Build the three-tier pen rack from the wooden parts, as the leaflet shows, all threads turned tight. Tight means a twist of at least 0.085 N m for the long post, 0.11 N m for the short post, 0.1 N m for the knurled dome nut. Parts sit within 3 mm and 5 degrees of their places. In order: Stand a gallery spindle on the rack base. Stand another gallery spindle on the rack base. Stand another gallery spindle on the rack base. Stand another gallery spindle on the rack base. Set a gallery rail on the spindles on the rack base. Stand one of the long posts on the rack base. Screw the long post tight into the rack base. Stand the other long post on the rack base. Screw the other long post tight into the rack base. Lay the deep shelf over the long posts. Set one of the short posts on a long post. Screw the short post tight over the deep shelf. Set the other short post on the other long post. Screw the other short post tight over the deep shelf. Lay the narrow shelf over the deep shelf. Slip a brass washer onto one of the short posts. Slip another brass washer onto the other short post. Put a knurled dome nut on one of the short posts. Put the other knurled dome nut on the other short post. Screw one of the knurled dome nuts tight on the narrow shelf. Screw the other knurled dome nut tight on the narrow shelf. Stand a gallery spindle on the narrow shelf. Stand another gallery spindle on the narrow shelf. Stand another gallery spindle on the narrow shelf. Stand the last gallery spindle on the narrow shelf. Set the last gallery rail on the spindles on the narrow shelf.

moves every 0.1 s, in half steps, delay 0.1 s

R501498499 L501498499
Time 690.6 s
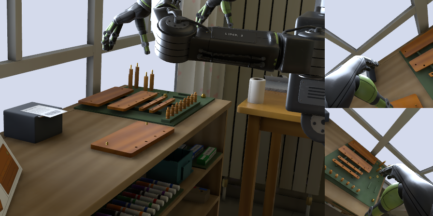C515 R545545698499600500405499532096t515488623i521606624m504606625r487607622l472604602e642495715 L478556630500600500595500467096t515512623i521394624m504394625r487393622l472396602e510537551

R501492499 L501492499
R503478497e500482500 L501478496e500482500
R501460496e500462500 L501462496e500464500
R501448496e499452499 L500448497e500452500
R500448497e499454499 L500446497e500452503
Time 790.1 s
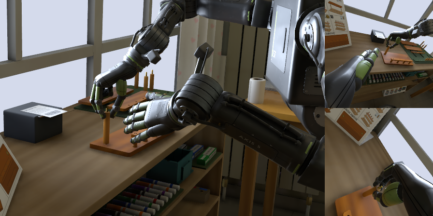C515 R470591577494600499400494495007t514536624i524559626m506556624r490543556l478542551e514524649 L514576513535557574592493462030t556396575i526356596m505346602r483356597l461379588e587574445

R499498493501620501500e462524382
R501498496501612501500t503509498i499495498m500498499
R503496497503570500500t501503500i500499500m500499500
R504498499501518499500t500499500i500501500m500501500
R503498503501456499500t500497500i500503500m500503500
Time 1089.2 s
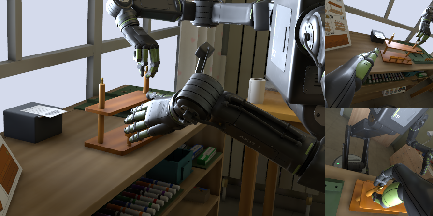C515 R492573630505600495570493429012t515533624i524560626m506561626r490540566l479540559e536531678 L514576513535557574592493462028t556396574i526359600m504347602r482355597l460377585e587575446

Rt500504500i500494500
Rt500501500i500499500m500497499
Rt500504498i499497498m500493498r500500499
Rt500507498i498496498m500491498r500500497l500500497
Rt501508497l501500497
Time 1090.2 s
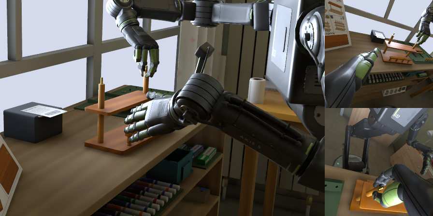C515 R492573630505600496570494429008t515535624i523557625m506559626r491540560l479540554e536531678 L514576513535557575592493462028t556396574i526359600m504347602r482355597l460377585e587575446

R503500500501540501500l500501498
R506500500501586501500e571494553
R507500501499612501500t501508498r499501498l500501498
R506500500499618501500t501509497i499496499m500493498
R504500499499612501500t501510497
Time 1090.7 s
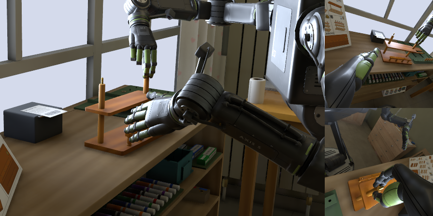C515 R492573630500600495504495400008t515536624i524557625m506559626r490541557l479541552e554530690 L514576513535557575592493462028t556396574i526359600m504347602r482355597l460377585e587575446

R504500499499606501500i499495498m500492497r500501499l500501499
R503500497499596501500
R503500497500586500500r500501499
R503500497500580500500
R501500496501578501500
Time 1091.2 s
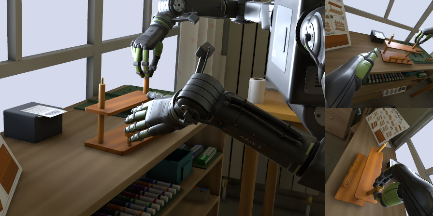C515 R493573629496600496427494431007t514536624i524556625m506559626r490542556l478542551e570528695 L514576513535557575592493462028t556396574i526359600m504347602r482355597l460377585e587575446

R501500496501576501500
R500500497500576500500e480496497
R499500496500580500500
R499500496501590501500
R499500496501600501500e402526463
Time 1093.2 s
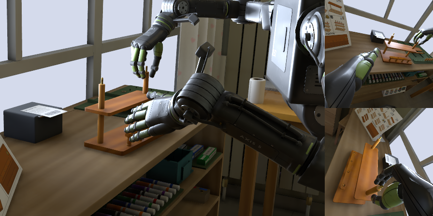C515 R492574629497600496438495422025t515527625i524567626m507567625r490540564l479539559e568528695 L514576513535557574592493462028t556396574i526359600m504347602r482355597l460377585e587575446

R497498503499410501500r500500502
R499498501500402500500
R499496499500392500500
R499498499500384500500e396506449
R499498499500380500500
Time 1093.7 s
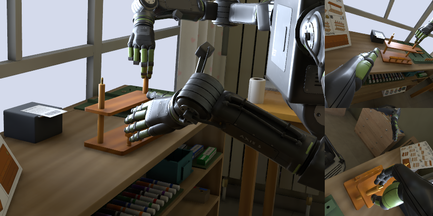C515 R491573630501600494525494403025t515527625i524567626m507567625r490540566l479539559e548531687 L514576514535557574592493462028t556396574i526359600m504347602r482355597l460377585e587575446

R499496499501384499500t500506500i500494500m500495500
R500496500501424499500
R501498501501470499500t500507500i500494500m500495500
R503498503503494500500t500506500i500494500m500495500
Rt500506500i500499500m500494500
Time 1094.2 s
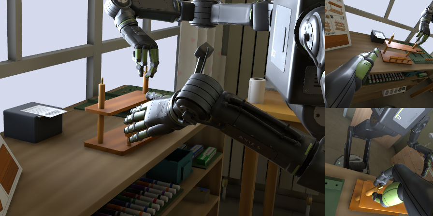C515 R491573630504600496573494432010t515535625i524560626m507561626r490540566l479539559e535532677 L514576513535557574592493462028t556396574i526359600m504347602r482355597l460377585e587575446

Rt500506499i500500499m500500499
Rt500504499i500496499m499498499
Rt501507497i499493498m499495497r500500499l500500499
Rt501510496i498491498m499492497r500500497l501500497
Rt501507497i499494498m500493497
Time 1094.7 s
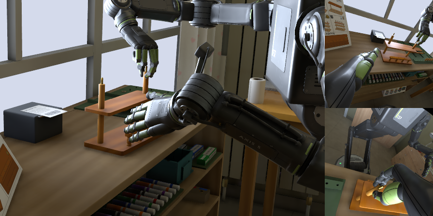C515 R491573630504600496573494432007t515537624i524558626m506561625r490540564l479539558e534532677 L514576513535557574592493462028t556396574i526359600m504347602r482355597l460377585e587575446

R503498500m500494498r500500497
Rt501508498r500500497l501500498
Ri499496499l500500498
Rm500495498r500500497l500500498
Rr500500497l500500498
hold
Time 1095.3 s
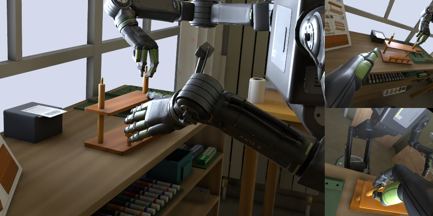C515 R491573630504600496573494432007t515537625i524558626m506560625r491540560l479539554e534532677 L514576513535557574592493462028t556396574i526359600m504347602r482355597l460377585e587575446

Rr500501498l500501498
R501498501500522500500 L494502506496506504500
R504500501500568500500e557496545 L475512517487520510500
R507500501501602501500r499501499l500501499 L456522530480536517500
R507500501500606500500 L441532540476548524500e379516541
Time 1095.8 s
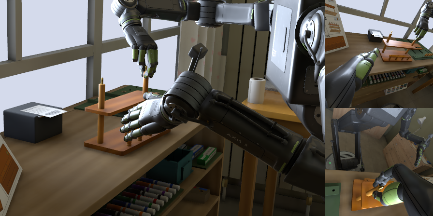C515 R491573630502600496538495408007t515536625i524557626m506560625r490541558l479540552e544531684 L509579516541565564586496450028t556396574i526359600m504347602r482355597l460377585e575575447

R507500501499602501500t501510497m500494498r499501499l500501499 L435538546475556531500e372520562
R507500499500602503500t502511496i499495498r500501499l500501499 L431540547476558536500
R507500499500602503500t502512496i498494498m500493497 L431540547479558541500
R506500497499594501500r500502499 L437538544485556541500
R506500497499584501500 L444536540490552538500
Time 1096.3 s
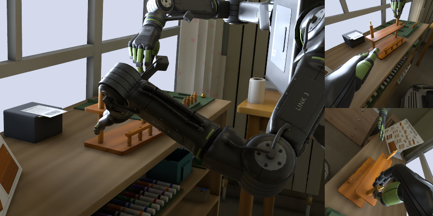C515 R492573630497600495443494418007t515537624i524557626m507560625r490543556l478542551e566528694 L489592528538589524544506410028t556396574i526359600m504347602r482355597l460377585e545577464

R504502496500580500500 L448534536493548535500
R506502494500578500500 L452534534499546535500
R504502496503578500500 L455536537502546535500
R504502496503578500500 L458538537505546535500
R503502494501582501500 L462538541506546534500
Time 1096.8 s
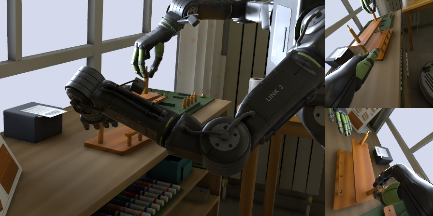C515 R492573629495600498405494469007t514537624i524557626m507561625r490543556l478542551e569528695 L476601537518597513503512401028t556396574i526359600m504347602r482355597l460377585e532574478

R500500494501594501500 L472542548509542531500
R500500494501604499500 L482544552510536527500
R499500493501612499500e371514440 L496538547506520517500
R499500493503606500500t502508498i499496499m499495498 L505524535501506507500
R501498496504566501500t501502500i500499500m500498500 L509510517
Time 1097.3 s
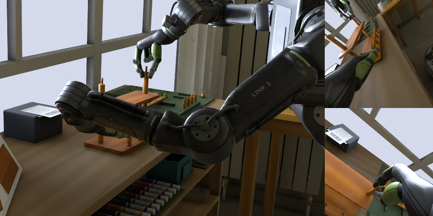C515 R492573628495600502418494557007t512536624i523556625m507561625r490543556l478542551e543532684 L471612549504599515476516404028t556396574i526359600m504347602r482355597l460377585e528575489

R501498499504514499500t502499500i500503500m500501500
R503500503500454494500t501497500i500505501m500503500
R501500507497410492500t501495499i500508500m500505499 L503498500
R503498508497394492500t501491499i500509500m500508499r500500503l500499501
R501496507499396496500m500503500r500498506l501498505
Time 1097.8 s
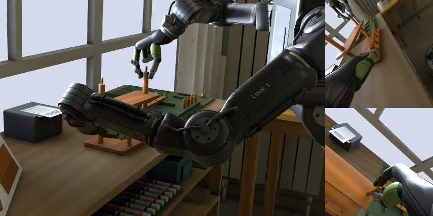C515 R492574629499600500400499508022t515529624i523565625m507568625r490543557l478541551e556530691 L472612550504599516476516404028t556396574i526359600m504347602r482355597l460377585e528576489

R500496503499404499500t501496500i500503500r500496506l500498504
R500498500499410499500m500498500r500498505l501499506
R499496499499420499500r500501503
R499494499499452501500r500501503l501499504
Rr500500502l500500502e503490503
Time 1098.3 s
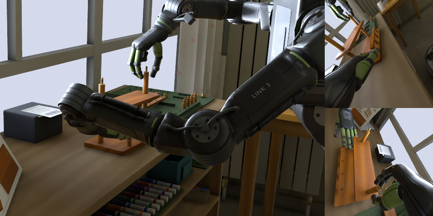C515 R491573630500600500415500448025t515527624i523566625m507567625r490541564l479539558e567529695 L472612550504599516476516404028t556396574i526359600m504347602r482355597l460377585e528575489

hold
R501498499500500500500r500499501
hold
R501498499
hold
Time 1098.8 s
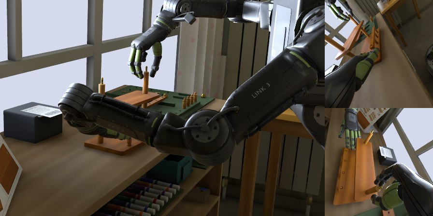C515 R491573630500600500415500447025t515527624i523566625m507567625r490540566l478539559e567528695 L472612550504599516476516404028t556396574i526359600m504347602r482355597l460377585e528575489

hold
R504496496 L501496496
hold
hold
hold
R503498497 L506512503
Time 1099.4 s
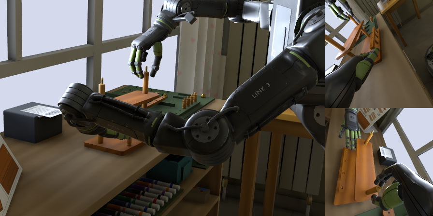C515 R491573629500600500415500447025t515527624i523566625m507567625r490540566l478539559e567527695 L472612550504599516476516404028t556396574i526359600m504347602r482355597l460377585e528575489

R504498496 L507526507
L507534507
L504532501
L503532497
L503532497i500498498
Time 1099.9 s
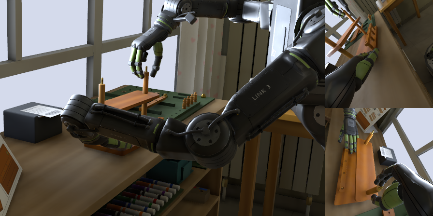C515 R492573629500600500415500447025t515527624i523566625m507567625r490540566l478539559e567527695 L473619551504599517476517404031t556396574i527357598m504345599r482354597l460377585e529578491

L504528499i500500499r500499499
Rt500504500i500495500m500495500 Li500503503m500503504r500500499
Li500504503
Ri500494500m500495500 Li500504504r500502502
Rt500503500i500494500m500495500 Li501502501m500505507r500502502
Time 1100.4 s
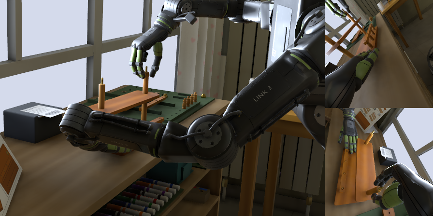C515 R492573629500600500415500447016t515530624i523561626m507562625r490540566l478539559e567528695 L472621551504598521476521405032t556396574i527355595m504343598r482354596l460377585e530578491

Rt500503500i500494500m500495500 Li500505504m500506507
Rt500503500i500494500m500495500 Li501502501m500507508r500502502
Rt500503500i500499499m500500499 Li500505503m500508508r500501501
Rt500504500m500501499 Li501501499m500507508r500502501
Rt500505498i499494498m499496498 Li500502500m500508509r500501500
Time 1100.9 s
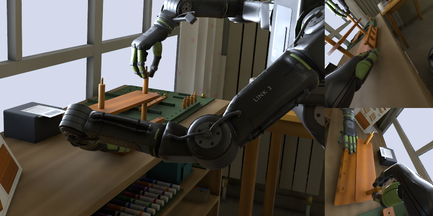C515 R492573629500600500415500447011t515533624i524558626m507560625r490540566l478539559e567528695 L472621552504598521476522405031t556396574i527356595m504344599r482354597l460377585e530578492

R503498500t501515494i498488496m499489496r500500498l501500498 Li501499497m500507508r500502500
Rt502524490i497482494m499484494r500500497 Li500501500m500508509r499500498
Rt503526489i496483493m499484493l501500497 Li500501501m500509510r499500498
Ri496486494r500500497 Li500502503r499501498
Rt503526488i496487494r500500497l500500498 Li500502504
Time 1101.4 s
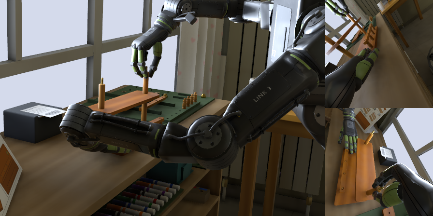C515 R492573629500600500415500447005t515535623i524554625m506558625r490540563l479539557e567528695 L472621551504598521476521405033t556396574i527355593m505343597r482353593l460377585e530578491

Rl500500498 Lr500502501
Rt504526489i496486494r500500497l500500498 Li500503504m500511512r501502503
Li500503504m500512513r501501504
Rt502513495i498493497m500492496r500500499 Li500504505
Rt501500500i501499500m500499500r500500501l500500501 Lm500512513r501501503
Rt500498500i501502500m500502500 Li500504505m500512514
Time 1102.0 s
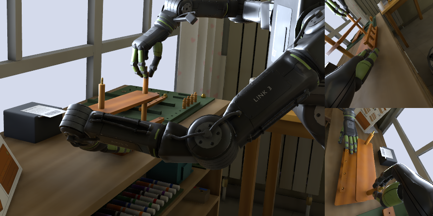C515 R492573629500600500415500447006t514536623i524554625m506559626r490540559l479540554e567528695 L472621551504598521476521405032t556396574i527355594m504343598r482354595l460377585e530578492

Rt500496500i500504500m500504500 Lm500513514r500502503
Rt500491500i501512500m500509499r500500502l500500502 Li500502503m500514515r500502503
Rt500491500i500514499m500509499r500500503 Li499504505r500502504
Rt500495501i499511500m500505500r500501503l500500503 Lm500515515
Ri498503500r500501503l501499502 Lm500515516r500503504
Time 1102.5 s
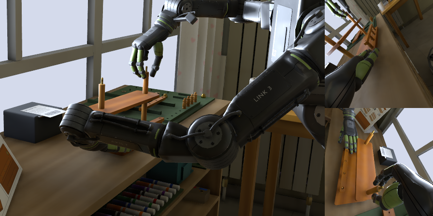C515 R492573629500600500415500447026t515526624i525567625m506568625r490540563l478540556e567528695 L472621552504598521476522405031t556396574i527356596m504344599r482354596l460377585e530578492

Rr500500502l500500502 Li499504505m500516516r500501502
Rm501499500r500500502 Lr501502503
Ri500499500l500500501 Lm500514514
Ri500499500 Lr501502503
Lm500514514r500502502
hold
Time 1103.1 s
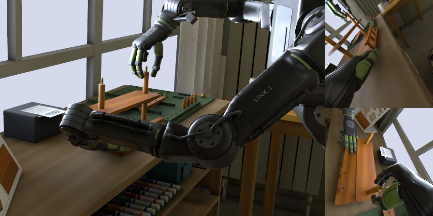C515 R492573629500600500415500447026t515526624i524568625m507568625r490540566l479539559e567528695 L473620552504598522476522405030t556396574i527357597m504345601r482355598l460377585e530578492

Li500503503
R499500499 Lm500514513r500501500
hold
Lm500515513
R500498497 Lm500516514r501500499
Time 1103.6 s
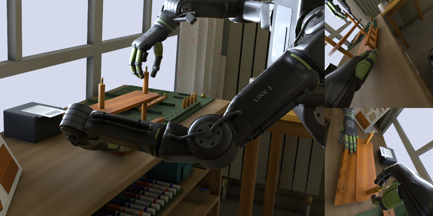C515 R492573629500600500415500447026t515526624i524567625m507568625r490540566l479539559e567528695 L473620552503597522476522405030t556396574i527357598m504346601r482356599l460377585e530578491

Li499502502r501500499
Lm500516515r501500498
R499498499 Lm500517515r500500498
Rt500505500i500495500m500495500 Lr500499496
Li499501502r500498495
Rt500505500i500495500m500495500 Lr500498495
Rt500504500i500495500m500495500 Li500502502m500518516r500499498
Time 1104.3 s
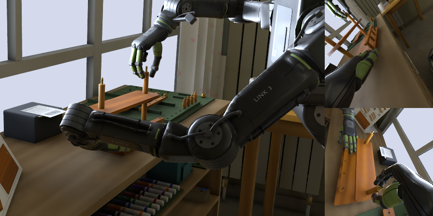C515 R492573629500600500415500447017t515531624i524563625m507563625r490540566l479539559e567528695 L473621552504598522476522405030t556396574i526356597m504346600r482354595l460377585e530578492

Rt500504500i500495500m500495500 Li500501501r500500501
Rt500504500i500495500m500495500 Lm500518517r500500502
Rt500505500m500494500 Li500502502r500501503
Rt501505499i499497499m499497499
Rt502517494i498492497m499493496r500500498l500500498 Lm500519518
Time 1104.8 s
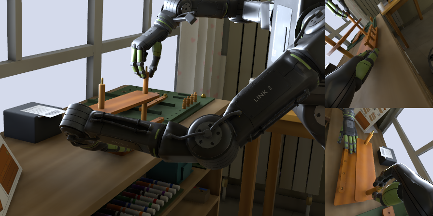C515 R492573629500600500415500447008t515535625i523558626m506558626r490540565l479539559e567528695 L473621552504598522476522405031t556396574i526356596m504345600r482354597l460377585e530578492

Rt503526489i498487495m499488493r500500497l501500497 Li500503503r500501501
Rt502520492i498490496m500491495 Lm500520518
R500498497t502521492i498488496m499490496r500500497l501501497 Lr500501501
Rr500500497 Li501503503
Rt502520492l500500498 Lm500520518
Rm500492496r499500497l500500498 Li501503503
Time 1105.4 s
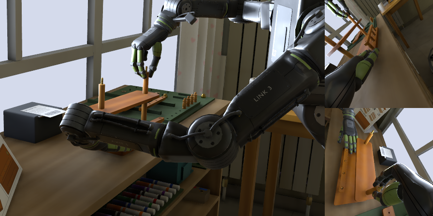C515 R492573629500600500415500447006t515536624i524558626m505556625r491540561l479540555e567528695 L473620552504598522476522405030t556396574i527357597m504346601r482355597l460377585e530578492

R500498497500502500500t502522491i497487495l500500498 Li500503504
R500498497500514500500
R500498497501528499500m500492496r500501498l500501498 Lm500520518
R500500497501536499500t502524490i497486494m500491495 Li500502502
R500500497500538500500t503525489m500490494r500501498
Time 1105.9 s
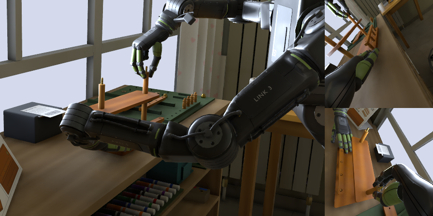C515 R492573629500600500407500463006t513536624i524557625m505556625r490541558l478541552e566528694 L473620552504597522476522405030t556396574i527357598m504346601r482355597l460377585e530578492

R500500497500538500500t505528488i497485494m500488494r500501499l500501499 Lm501521518
R499500496500538500500t506525489i497487494m500488494
R499500496500538500500t507527488i496487494m499487494r500501499
R499500496500538500500t508529487i496487494m499486493r500501499 Li500501502
R499500496503538500500
